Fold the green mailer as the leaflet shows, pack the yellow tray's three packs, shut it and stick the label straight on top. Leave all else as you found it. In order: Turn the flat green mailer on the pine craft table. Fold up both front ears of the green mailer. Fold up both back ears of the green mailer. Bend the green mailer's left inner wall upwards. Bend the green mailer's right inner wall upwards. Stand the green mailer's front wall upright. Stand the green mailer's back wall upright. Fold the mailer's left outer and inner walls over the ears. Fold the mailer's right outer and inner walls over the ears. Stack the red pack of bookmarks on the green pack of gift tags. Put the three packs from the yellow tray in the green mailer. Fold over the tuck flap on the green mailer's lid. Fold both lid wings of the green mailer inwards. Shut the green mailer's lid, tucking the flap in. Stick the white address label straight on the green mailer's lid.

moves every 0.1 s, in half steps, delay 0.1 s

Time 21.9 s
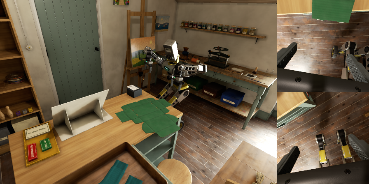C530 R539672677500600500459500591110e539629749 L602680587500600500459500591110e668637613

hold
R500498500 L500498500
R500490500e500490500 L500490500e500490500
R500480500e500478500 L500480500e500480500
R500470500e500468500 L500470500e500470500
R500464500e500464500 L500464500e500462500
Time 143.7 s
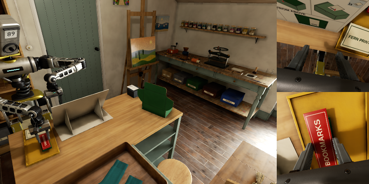C530 R356707435506599492420500440044e283632443 L356676495499600499423499436060e389615559

R498522501
R500514500
hold
R501502502500500500527
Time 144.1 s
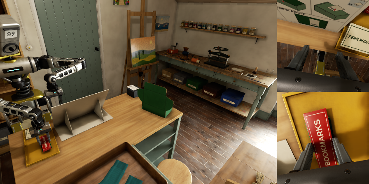C530 R356711435506599492420500440044e284634444 L356676495499600499423499436060e389615559

R500500500
hold
hold
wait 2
R500514500
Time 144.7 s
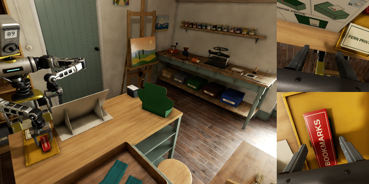C530 R356711435506599492420500440071e284634444 L356676495499600499423499436060e389615559

R500526500
R500526500
R500516500
hold
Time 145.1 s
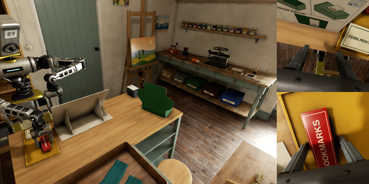C530 R356715434506599492420500440071e285636446 L356676495499600499423499436060e389615559

hold
R500500500
hold
R500500500500500500497
hold
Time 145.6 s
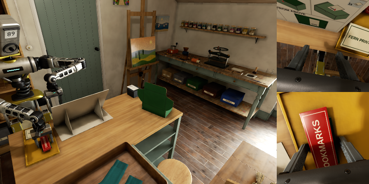C530 R356716435506599492420500440071e285637447 L356676495499600499423499436060e389615559

R500500500500500500497
hold
R500500500500500500497
hold
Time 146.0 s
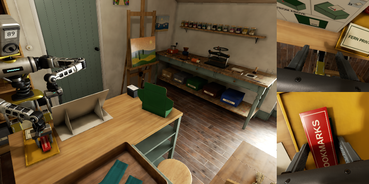C530 R356716435506599492420500440062e285637447 L356676495499600499423499436060e389615559

R500500500500500500497
hold
R500500500500500500497
hold
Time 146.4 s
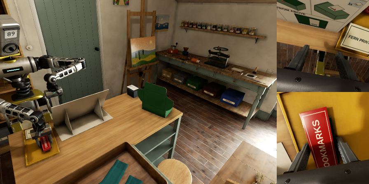C530 R356716435506599492420500440056e285637447 L356676495499600499423499436060e389615559

R500500500500500500497
hold
R500500500500500500497
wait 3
R496468498500500500497e494474480 L487504492500524500507
R492438496 L474508484500548500513
R479428487500498500500 L468508481500558500500
